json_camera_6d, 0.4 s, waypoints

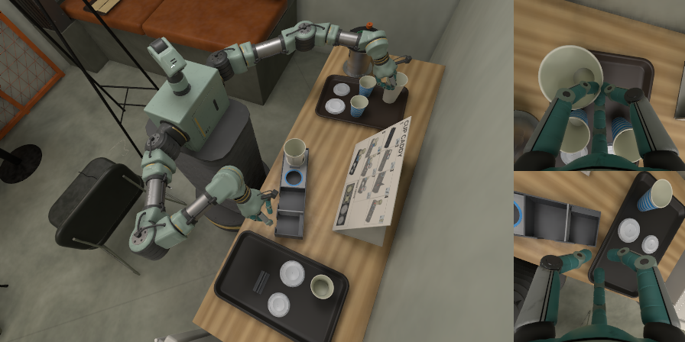R 33 159 952, 50 54 68, -45 83 -33, 28, tips 0 -22 147, 19 11 146, -19 11 146. L 597 -377 1219, 57 50 65, 18 70 -69, 0, tips 0 8 147, 8 -5 147, -7 -3 147. Base. Camera 1130, -15 -44 -89
{"right": {"position": [0.033, 0.159, 0.952], "rotation": [0.742, 0.139, -0.656, -0.451, 0.827, -0.335], "gripper": 0.028, "thumb": [0.000, -0.022, 0.147], "index": [0.019, 0.011, 0.146], "middle": [-0.019, 0.011, 0.146]}, "left": {"position": [0.597, -0.377, 1.219], "rotation": [0.803, -0.510, -0.309, 0.176, 0.698, -0.694], "gripper": 0.000, "thumb": [0.000, 0.008, 0.147], "index": [0.008, -0.005, 0.147], "middle": [-0.007, -0.003, 0.147]}, "base": [0.000, 0.000, 0.000]}

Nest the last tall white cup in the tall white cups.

{"right": {"position": [0.033, 0.159, 0.952], "rotation": [0.741, 0.139, -0.656, -0.451, 0.828, -0.334], "gripper": 0.028, "thumb": [0.000, -0.022, 0.147], "index": [0.019, 0.011, 0.146], "middle": [-0.019, 0.011, 0.146]}, "left": {"position": [0.597, -0.377, 1.219], "rotation": [0.803, -0.510, -0.309, 0.176, 0.698, -0.694], "gripper": 0.003, "thumb": [0.000, -0.006, 0.139], "index": [-0.011, 0.006, 0.135], "middle": [0.009, 0.006, 0.135]}, "base": [0.000, 0.000, 0.000]}
